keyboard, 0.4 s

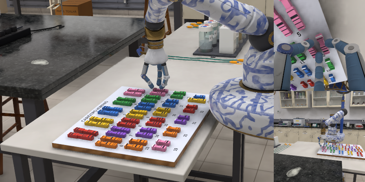R 46 601 1645, 1 100 1, 97 -1 23, 27, tips 0 -21 146, 19 11 147, -19 10 146. Base. Camera 1506, -2 35 93, 100 5 0

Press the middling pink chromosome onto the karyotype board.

> d3 f2 w6 q15 x27 thumb 0 21 -9 index -23 -14 -13 middle 23 -12 -13
